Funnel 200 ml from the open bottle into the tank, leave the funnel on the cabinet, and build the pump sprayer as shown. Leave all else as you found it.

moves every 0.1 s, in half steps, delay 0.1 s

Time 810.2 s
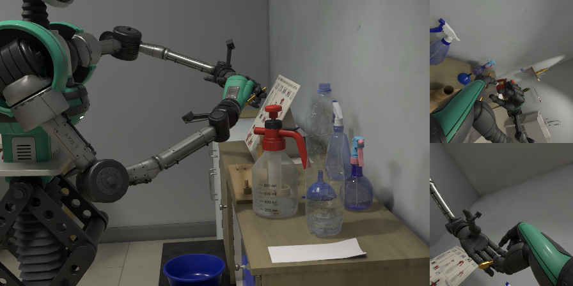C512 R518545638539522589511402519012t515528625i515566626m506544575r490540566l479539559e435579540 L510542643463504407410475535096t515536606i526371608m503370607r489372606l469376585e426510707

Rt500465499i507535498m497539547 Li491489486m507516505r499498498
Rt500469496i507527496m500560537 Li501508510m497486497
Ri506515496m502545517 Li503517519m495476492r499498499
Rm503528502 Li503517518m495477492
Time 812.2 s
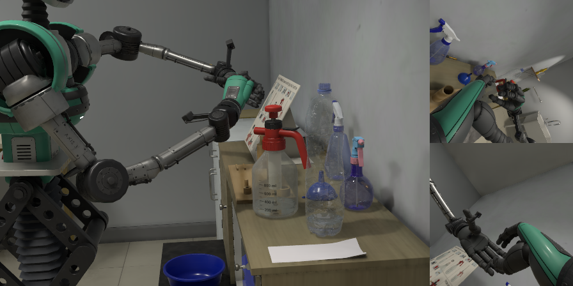C512 R518545638539522589511402519026t515526625i524566626m506568626r490540566l479539559e435579540 L510542643463504407410475535096t515536606i521370607m504370608r488369604l470377586e426510707

Rt501510497i499495498m500494498r500501498l500500499
Rt500502500i500499500m500499500r499500500l500499500
Rt500506499i500498500m500497500r500500499l500500499
Rt501508498i500496499m500496499r500500497l500500497
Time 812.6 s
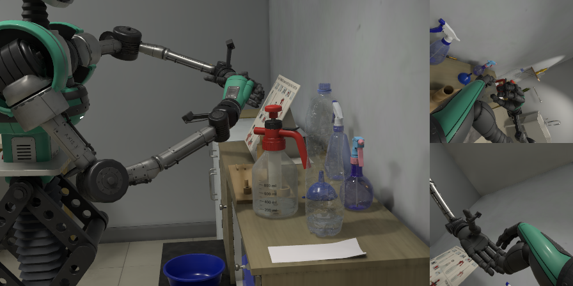C512 R518545638539522589511402519016t515532623i523563625m506564625r490540565l479539559e435579540 L510542643463504407410475535096t515536606i521370607m504370608r488369604l470377586e426510707

Rt500497501i500502501m500501501r500500501l500500501
Ri500503501
Rm500504501r500500502l500500502
Rr500500501
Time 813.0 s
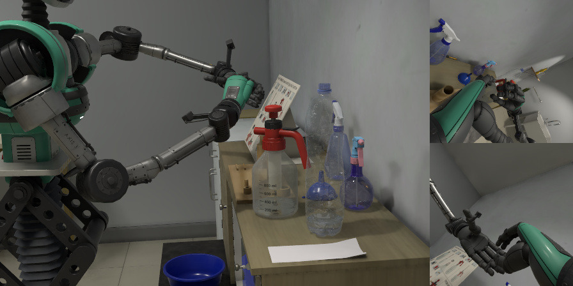C512 R518545638539522589511402519016t515532624i523563625m506564625r490540565l479539559e435579540 L510542643463504407410475535096t515536606i521370607m504370608r488369604l470377586e426510707

hold
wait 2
R489488484
R477478467t500498500i500502500m500502500
R470472453502500504500t500492500i500508500m500507500
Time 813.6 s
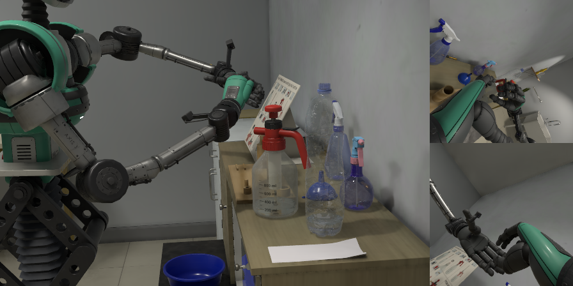C512 R517544637539522589511402519021t515529625i523564626m506565625r490540566l478539559e435579539 L510542643463504407410475535096t515536606i521370607m504370608r488369604l470377586e426510707

R470474447504498508500t500487500i500513500m500513500 L502498496500500498500
R480478435509498516500t500483500i500517500m500516500 L518492491502494488500
R490482426513498526500t500482500i500518500m500518500 L539486485505486478500
R499488420515498533500t500481500i500518500m500518500e489490422 L553480480507480472500
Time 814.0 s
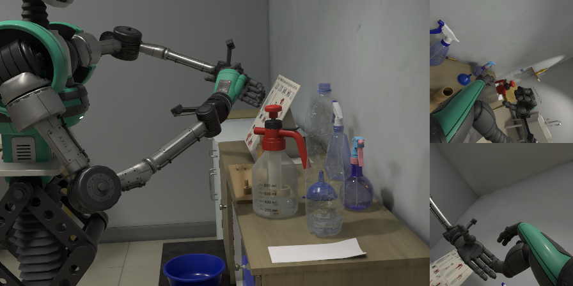C512 R512539626537522590517403517044t515517625i523577626m506577625r490540566l478539559e433580526 L511542642464506407409477534096t515536606i521370607m504370608r487369605l470377586e427510707

R501490422515498533500t500484500i500515500m500516500e491484420 L559478478507478470500
R503490422515498533500m500510500 L561476476509478470500
R503492422515498535500 L561476478509478470500
R503492424515498535500 L559474480511476470500
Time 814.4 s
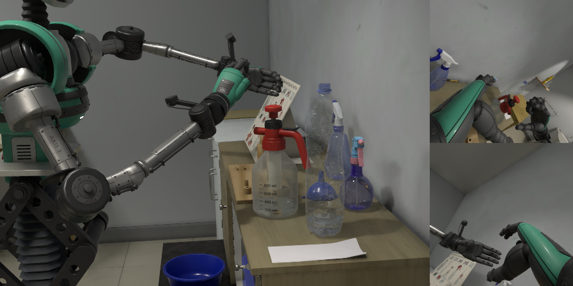C512 R512537610531521593539408508085t515497625i524596626m506597625r490540566l478539559e431577509 L524538638480518404402495519096t515536606i521370607m504370608r487369605l470377586e429510705

R501492424517498535500 L559476482511474470500
R501490424517498533500 L559474482513474470500
R501492424515498533500 L559474484515474472500
R503492422515498535500 L557474486515474474500
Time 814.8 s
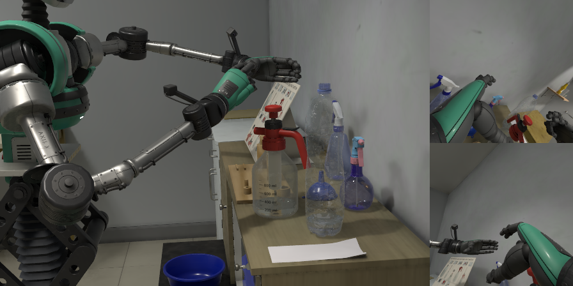C512 R513536596525519595559419500087t515496625i523597626m506598625r490540566l478539559e427571495 L535534635498527404401513505096t515536606i521370607m504370608r487369605l470377586e433510703

R503492422515498535500 L555474486517474477500
R503492424515498533500 L554474488519472479500
R501492424515498533500e468462453 L552476490521470479500
R501492424515498535500e465464457 L550478494521470481500
